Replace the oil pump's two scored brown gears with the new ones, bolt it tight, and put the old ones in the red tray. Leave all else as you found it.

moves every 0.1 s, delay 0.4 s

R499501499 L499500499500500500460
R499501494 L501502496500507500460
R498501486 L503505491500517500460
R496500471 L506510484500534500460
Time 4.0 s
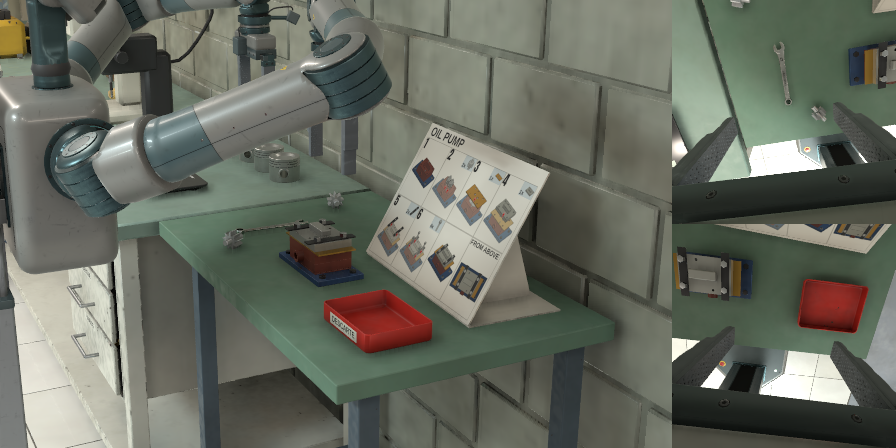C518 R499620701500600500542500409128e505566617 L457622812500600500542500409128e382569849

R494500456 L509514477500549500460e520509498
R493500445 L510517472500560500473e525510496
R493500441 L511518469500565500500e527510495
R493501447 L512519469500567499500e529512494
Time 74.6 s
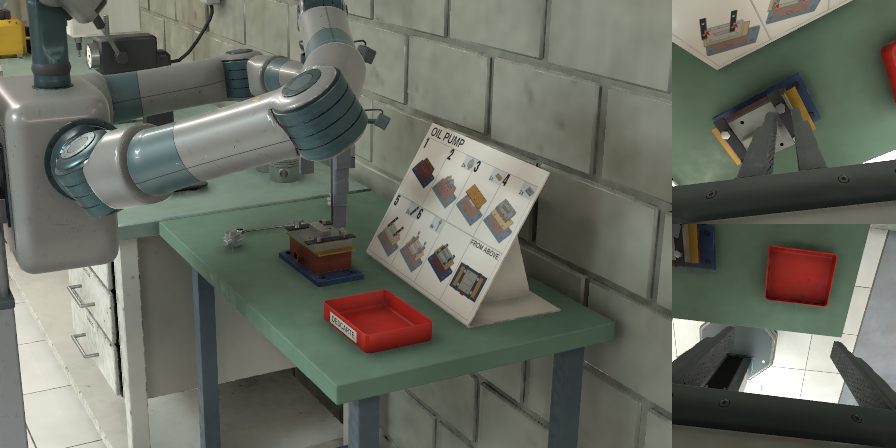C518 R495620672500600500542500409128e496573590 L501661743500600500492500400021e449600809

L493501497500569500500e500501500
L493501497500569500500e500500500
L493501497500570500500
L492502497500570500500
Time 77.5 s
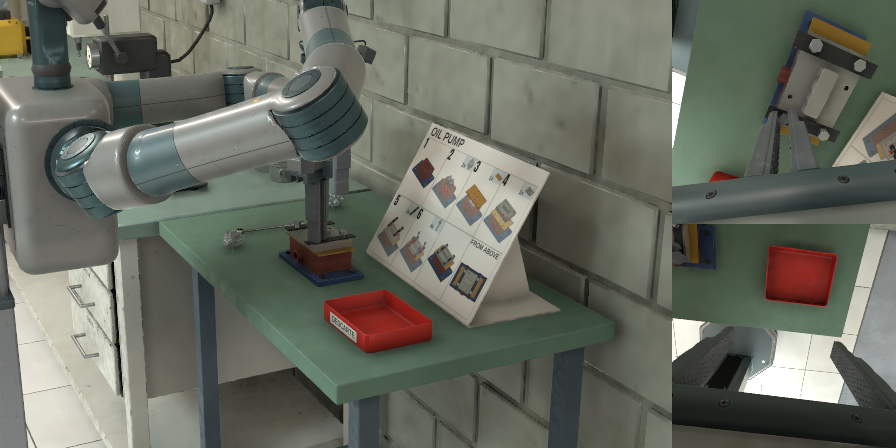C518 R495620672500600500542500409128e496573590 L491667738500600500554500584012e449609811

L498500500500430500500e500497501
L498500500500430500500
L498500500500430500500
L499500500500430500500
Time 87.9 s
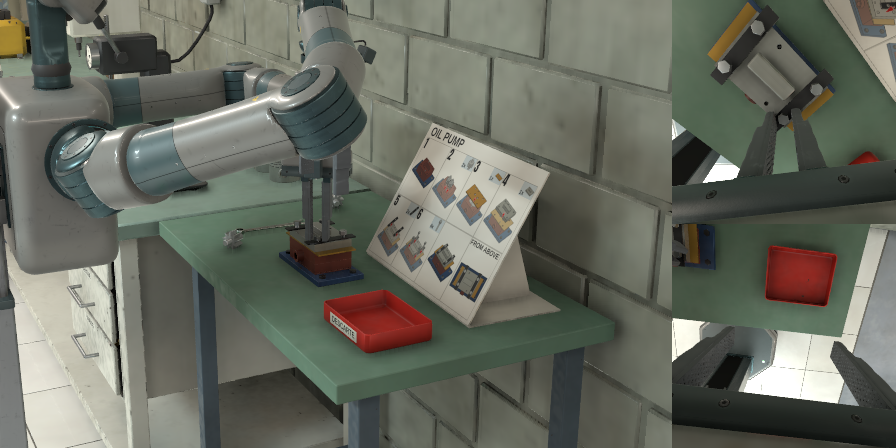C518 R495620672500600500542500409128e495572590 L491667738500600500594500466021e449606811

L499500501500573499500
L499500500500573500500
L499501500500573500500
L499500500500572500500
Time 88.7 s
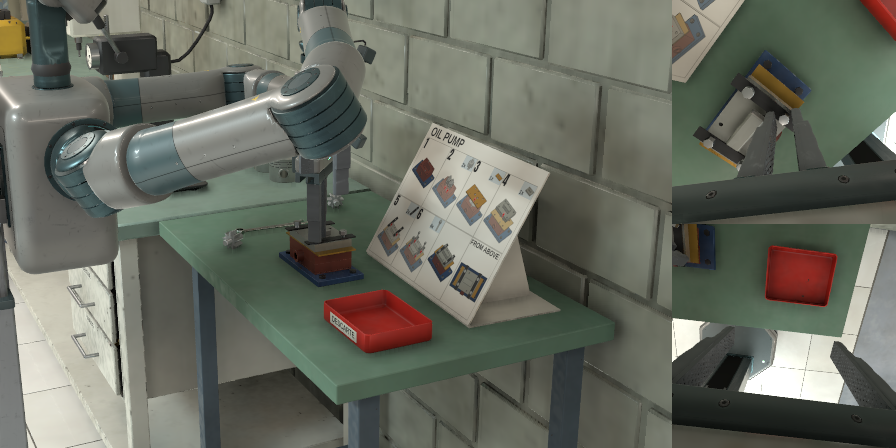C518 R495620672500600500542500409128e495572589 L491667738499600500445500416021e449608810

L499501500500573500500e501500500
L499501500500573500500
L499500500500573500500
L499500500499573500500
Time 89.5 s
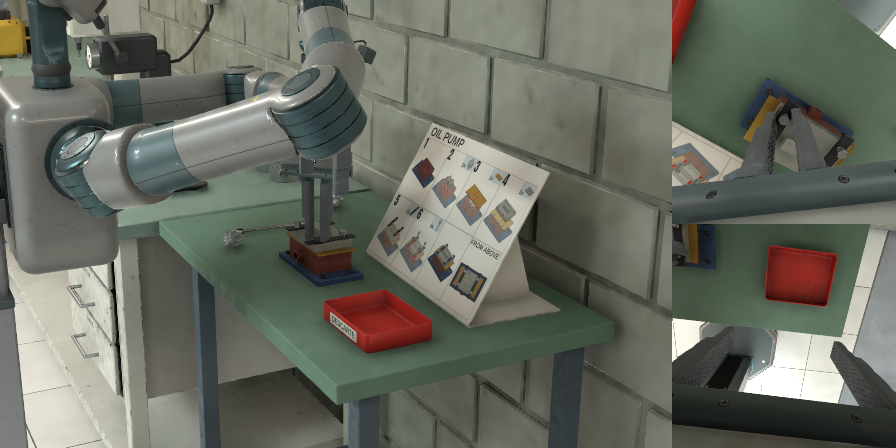C518 R495620672500600500542500409128e495572589 L491667738500600500425500566021e449609810

L499500500500569500500
L499500500500562500500
L499501500500546500500
L498501500500527500500
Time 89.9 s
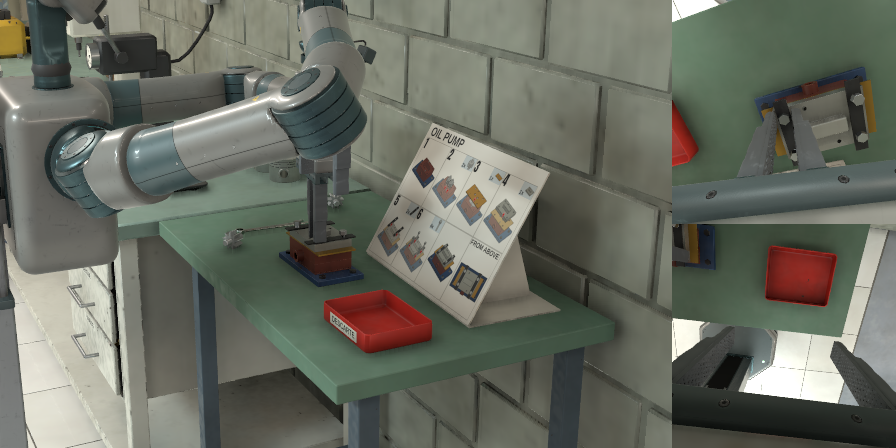C518 R495620672500600500542500409128e495572590 L491667738500600500489500599021e449609811

L498501500500511500479
hold
hold
hold
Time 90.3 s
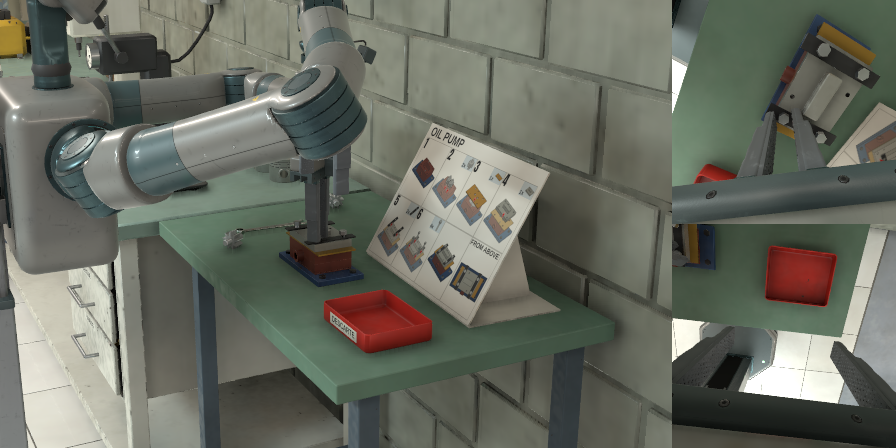C518 R495620672500600500542500409128e495572590 L491667738500600500557500582021e449610810

L499501500499488500500e500497500
L499501500499466500500
L499500500500445500500
L499500500500433500500
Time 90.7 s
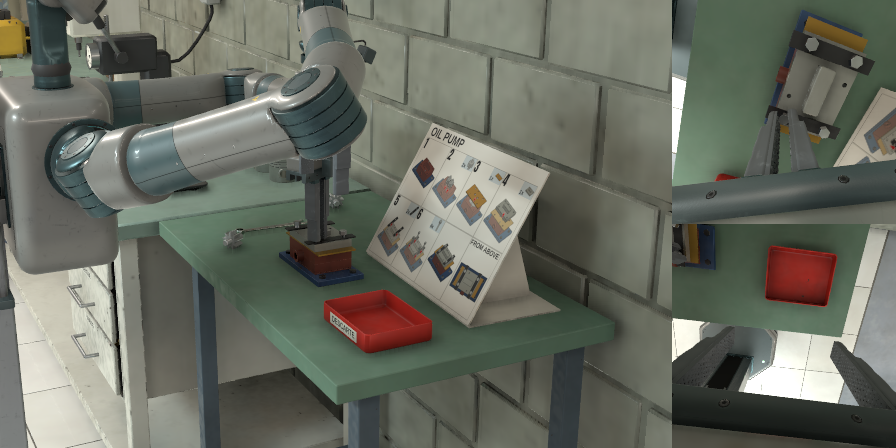C518 R495620672500600500542500409128e495572590 L491667738500600500559500581012e449610810

L499500500500430500500
L499500500500430500500e501497500
L499500500500430500500
L499500500500429500500
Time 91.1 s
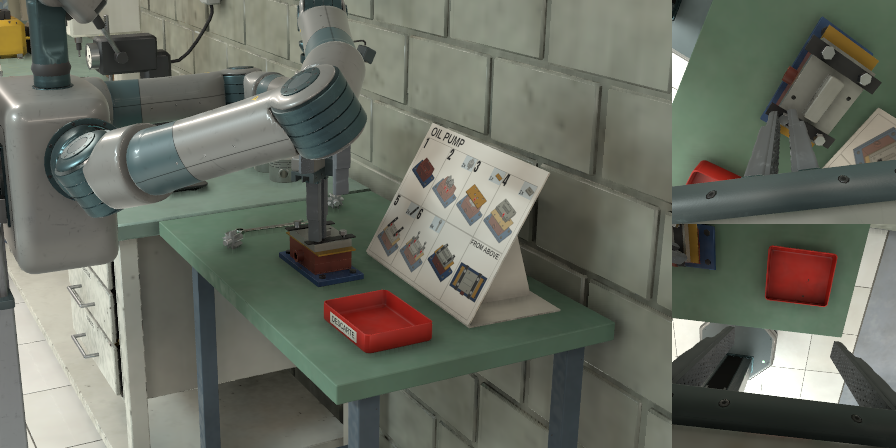C518 R495620672500600500542500409128e495572589 L491667738500600500511500599012e449609811

L499500500500429500500
L499500500500429500500
L499500500500430500500e501498499
L499500500500430500500
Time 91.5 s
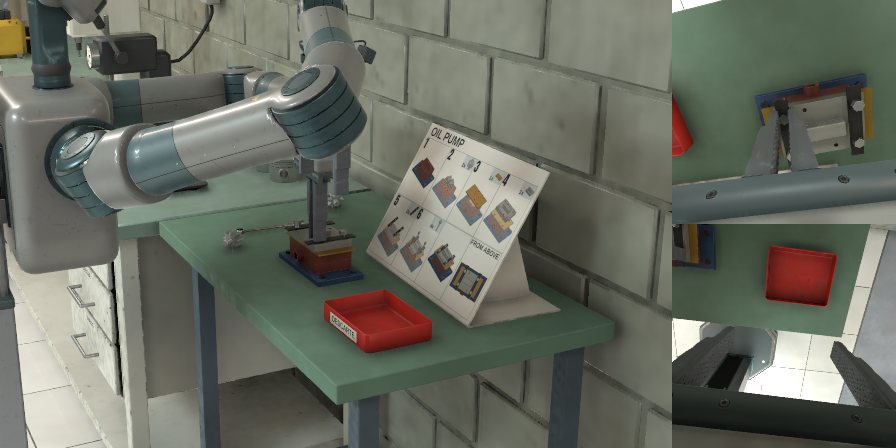C518 R495620672500600500542500409128e495572590 L491667738500600500443500582012e449608811

L499500500500430500500
L499500500500429500500e501496498
L499500500500429500500
L499500500500429500500
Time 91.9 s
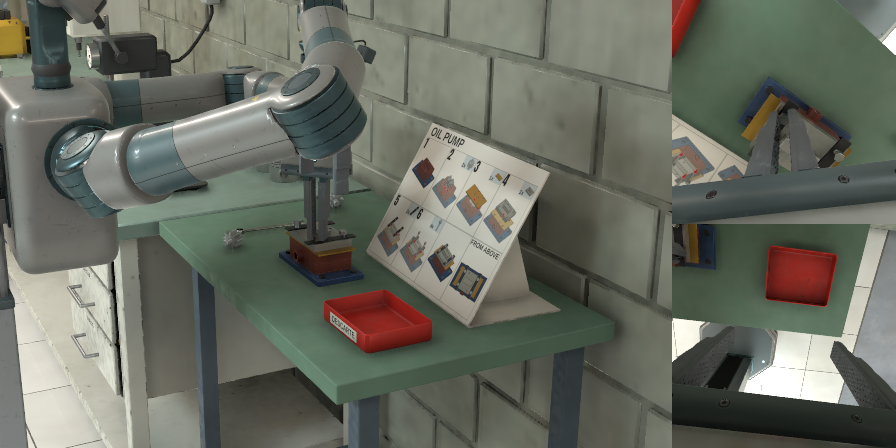C518 R495620672500600500542500409128e495572590 L491667738500600500400500503012e449608811

L499500500500429500500
L499500500500429500500e501497498
L499500500500429500500
L499500500500430500500
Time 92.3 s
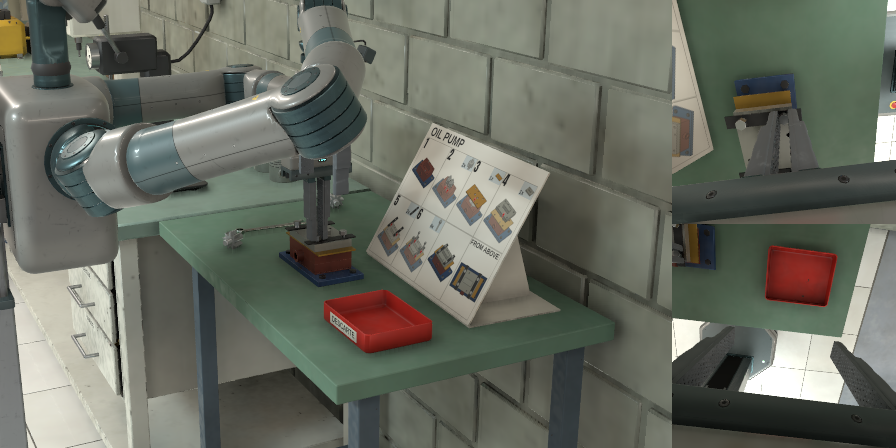C518 R495620672500600500542500409128e495572589 L491666738500600500431500428012e449608811

L499500500500430500500
L499500500500430500500e500497500
L499500500500429500500
L499500500500429500500
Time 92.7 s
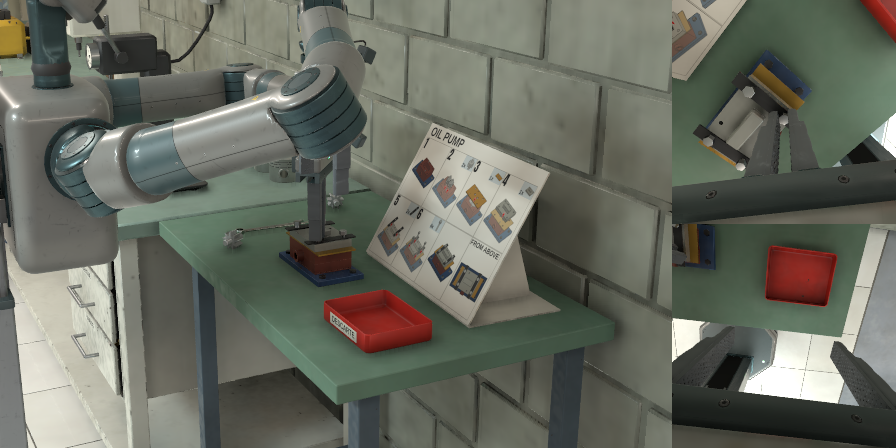C518 R495620672500600500542500409128e495572589 L491666738500600500507500400012e449607811

L499500500500429500500
L499500500500438500500e500497500
Re502504502 L499501500500459500500
hold
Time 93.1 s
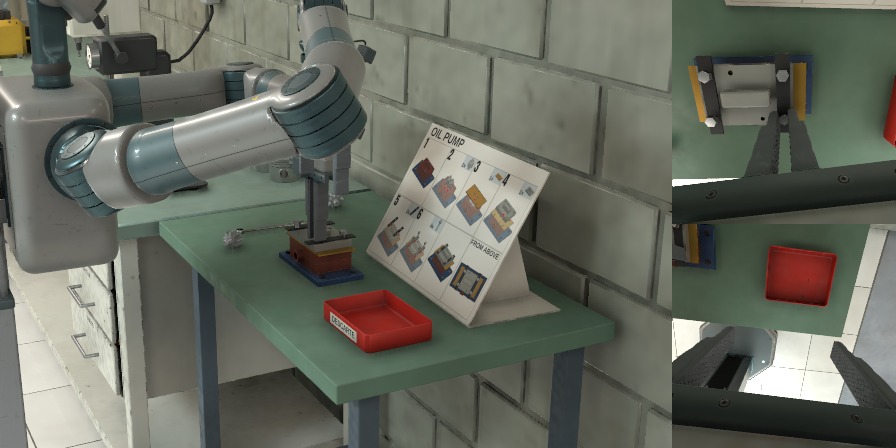C518 R495620672500600500542500409128e495572589 L491666738500600500571500430012e449606811

hold
hold
hold
L499501500500500500510
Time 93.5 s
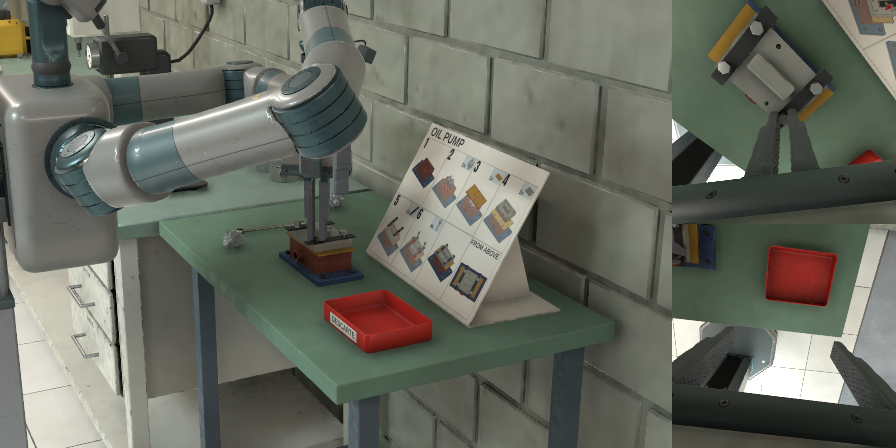C518 R495620672500600500542500409128e496573590 L491666738500600500599500488012e449606811

L499501501500500500509
hold
hold
L499500500500502500500
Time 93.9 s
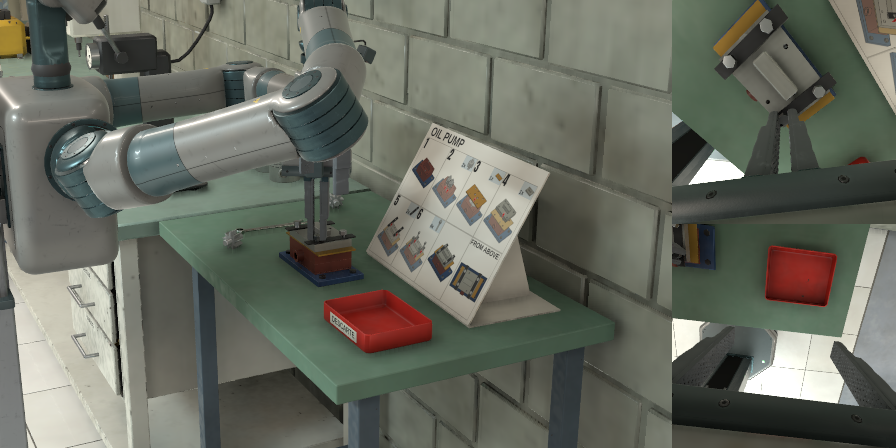C518 R495620672500600500542500409128e496573590 L491666738500600500599500490012e449606811

L499500500500520500500
L499500500500543500500e500498500
L498500500500562500500
L498500500500570500500
L498500500500572500500
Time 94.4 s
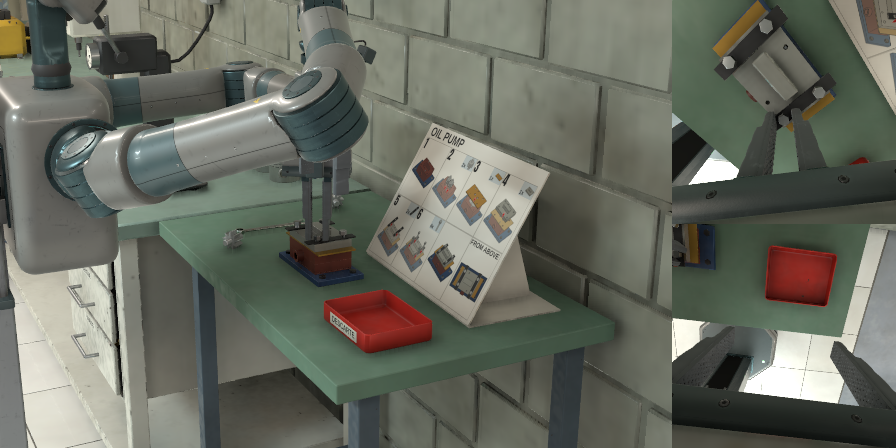C518 R495620672500600500542500409128e496573590 L491666738500600500599500485021e449606811

L499501500500572500500
L499501501499572500500e500502500
L499501501499573500500
L499500501500573500500
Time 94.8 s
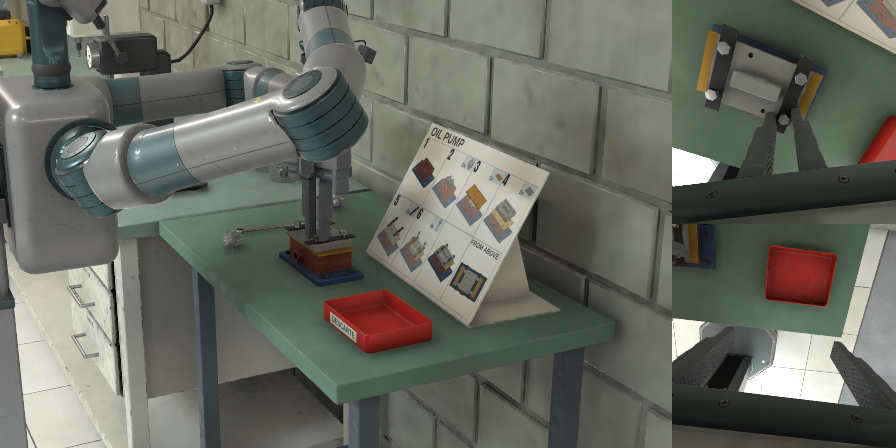C518 R495620672500600500542500409128e496573590 L491666738499600500561501421021e449606810

L499501500500573499500
L499500500500572499500e500500499
L499500500500572500500
L499500501500573500500
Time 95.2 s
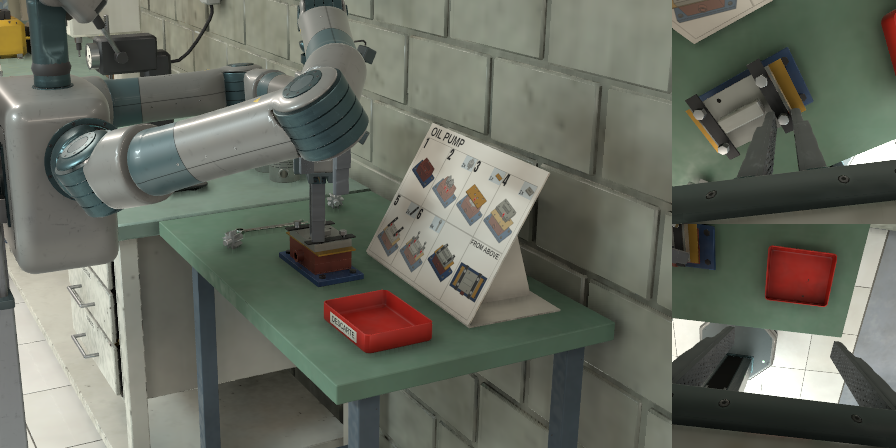C518 R495620672500600500542500409128e496573590 L491666738499600500491500400021e449607811

L499500500500573500500e500499500
L499501500500573500500
L499501501500572499500
L499501500500573500500
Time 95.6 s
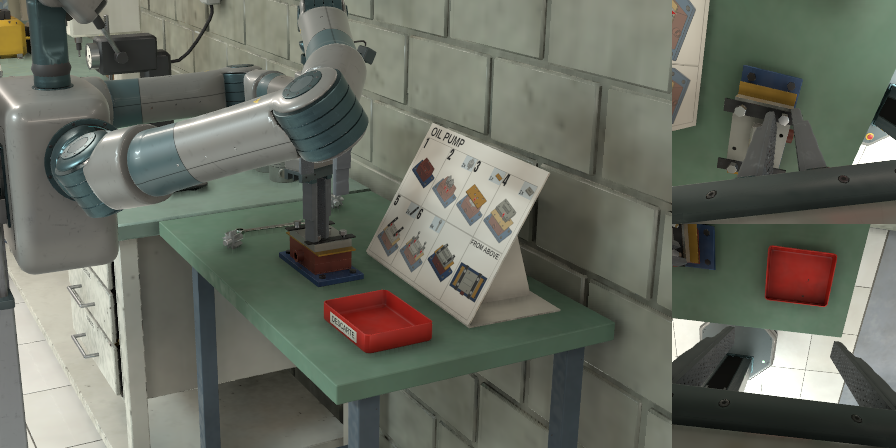C518 R495620672500600500542500409128e496573590 L491666738500600500419500441021e449608810

L499500501499573500500
L499500500500573500500e500499501
L499500500499572500500
L499501500500572499500
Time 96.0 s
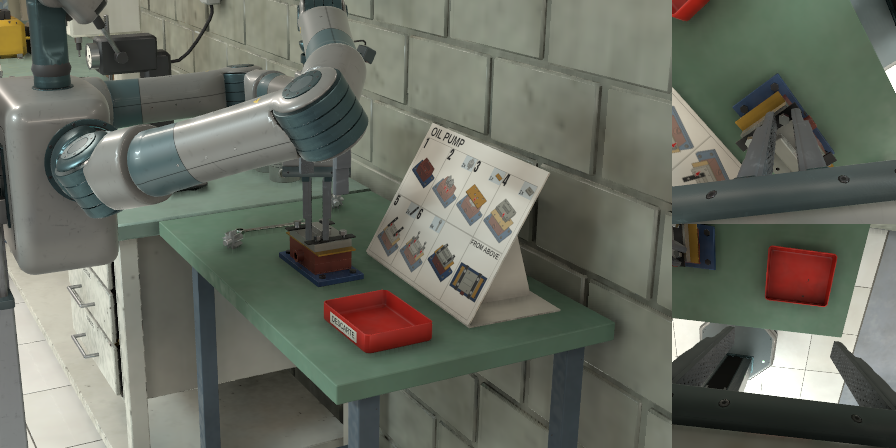C518 R495620672500600500542500409128e496573590 L491667738500600500403500522021e449608810

L499501500500572500500
L499501501500573499500
L498500501500568500500
L498500501499560500500
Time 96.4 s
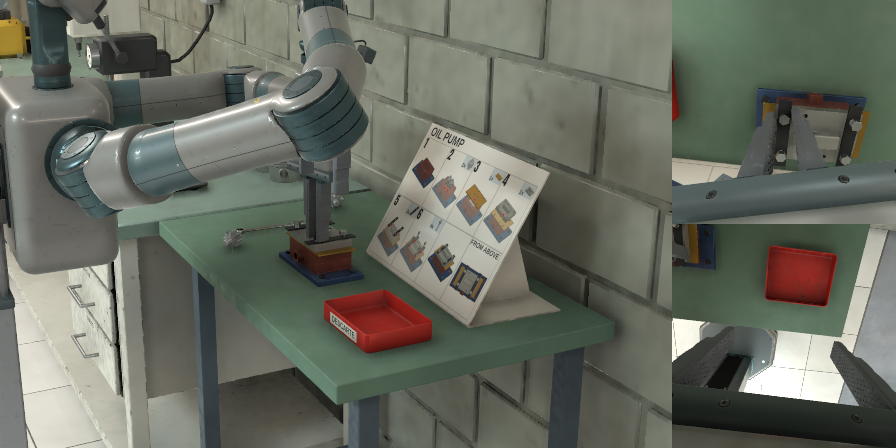C518 R495620672500600500542500409128e496573590 L491666738500600500453500588021e449608810

L498500500500542500500e499498502
L499501500500523500479
L499501500500509500500
hold
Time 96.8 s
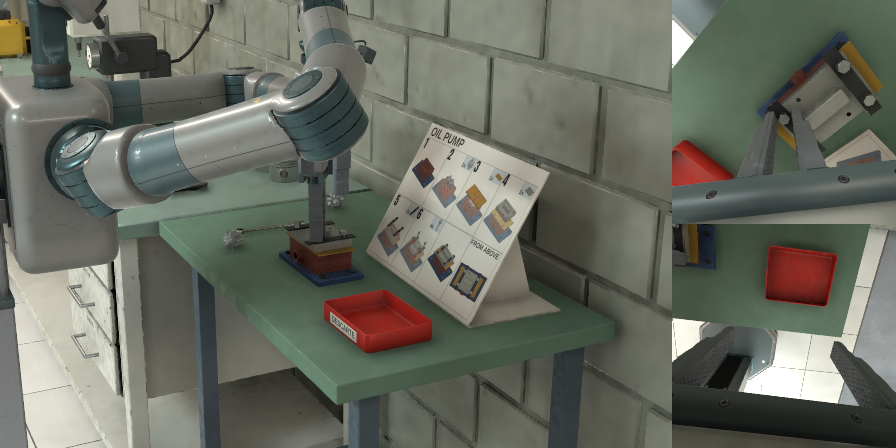C518 R495620672500600500542500409128e496573590 L491666738500600500533500594021e449609811

hold
L499501500500499500500
L499501500500483500500
L499501500500461500500
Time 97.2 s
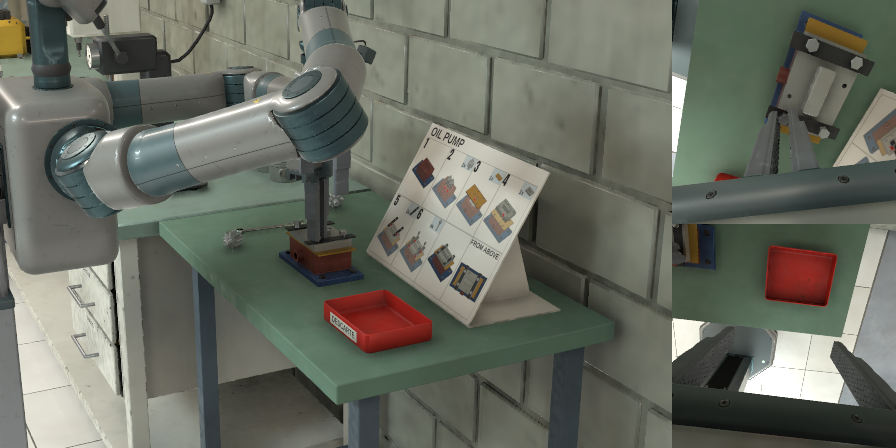C518 R495620672500600500542500409128e496573590 L491666738500600500559500581012e449609811

L499500500500441500500
L499500500500432500500
L499500500500430500500e500497501
L499500500500430500500
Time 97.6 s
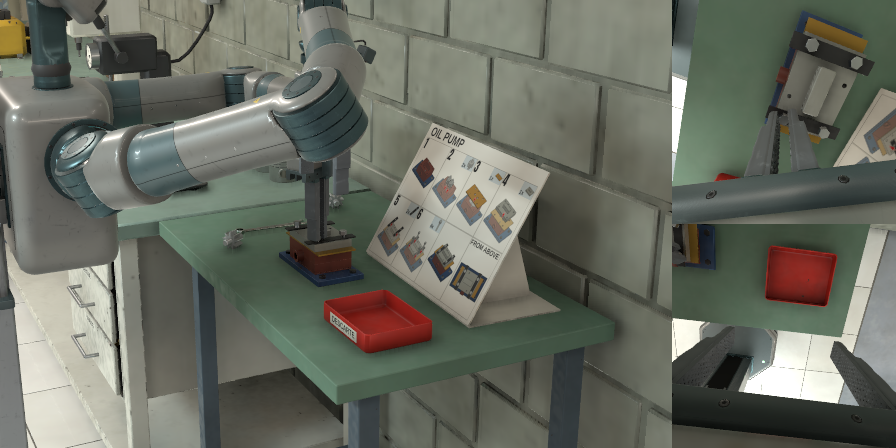C518 R495620672500600500542500409128e496573590 L491666738500600500545500590012e449609811

L499500500500430500500
L499501500500429500500
L499501500501429500500
L499501500501429500500e500497499
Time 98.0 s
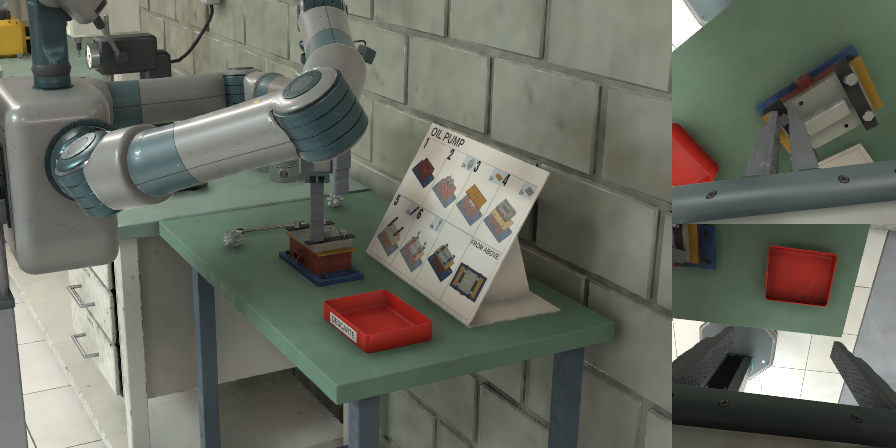C518 R495620672500600500542500409128e496573590 L491666738500600500466500594012e449609811

L499501500501430500500
L499501500500430500500
L499501500500430500500
L499500500500429500500e500498500
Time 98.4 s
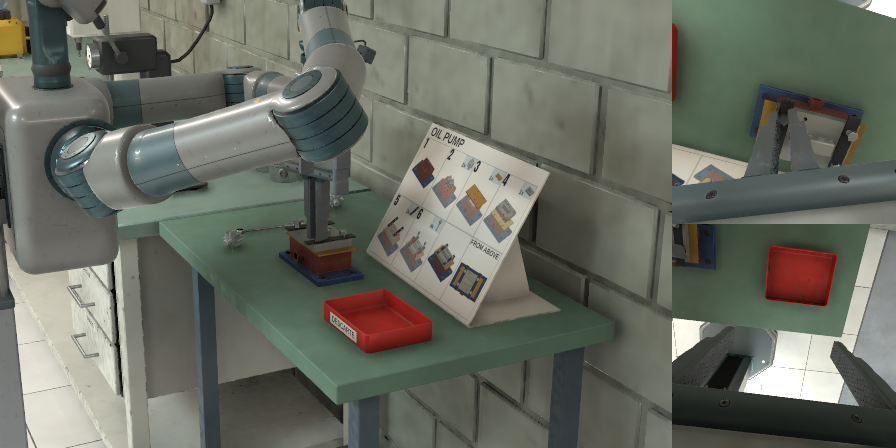C518 R495620672500600500542500409128e496573590 L491666738500600500408500538012e449608810

L499500500500429500500
L499500500500429500500
L499500500500429500500
L499500500500429500500e500497500
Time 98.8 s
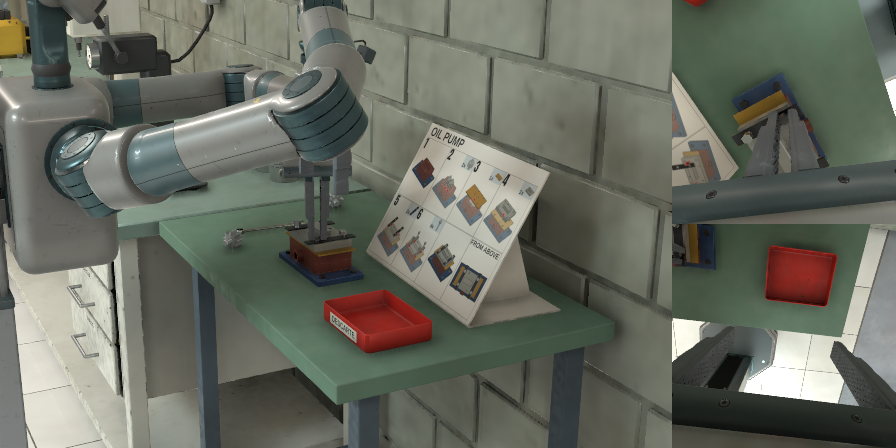C518 R495620672500600500542500409128e496573590 L491666738500600500409500458012e449608810

L499500500500430500500
L499500500500430500500
Re499500501 L499500500500430500500e500496500
L499500500500429500500
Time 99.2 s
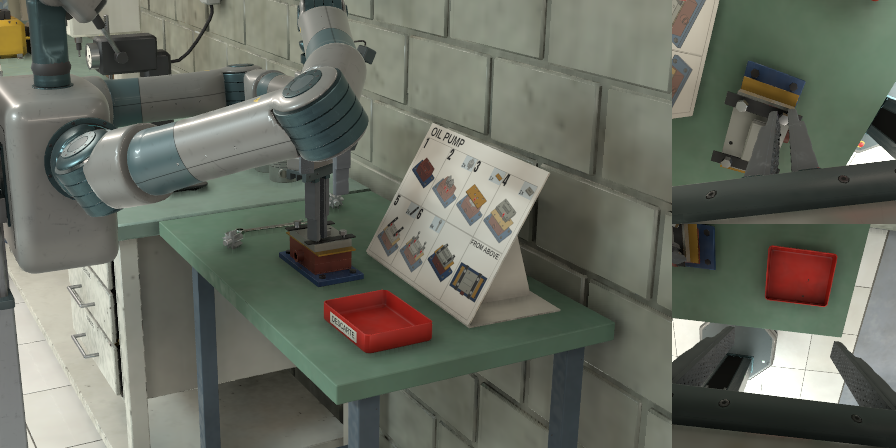C518 R495620672500600500542500409128e496573590 L491666738500600500470500405012e449608811

L499500500500429500500
L499500500500429500500
L499501500500429500500
L499501500500442500500
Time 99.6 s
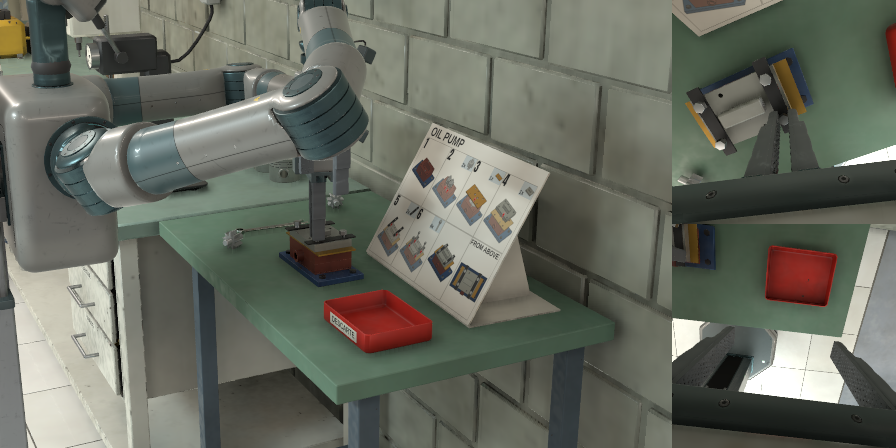C518 R495620672500600500542500409128e496573590 L491666738500600500541500409012e449606811

L499501500500464500500
hold
hold
hold
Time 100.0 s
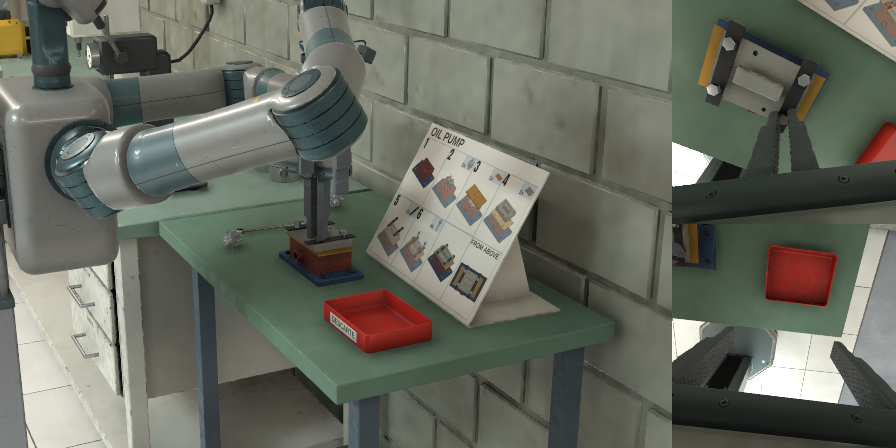C518 R495620672500600500542500409128e496573590 L491666738500600500597500477012e449606811

hold
L499501500500500500510
L499501500500500500509
hold
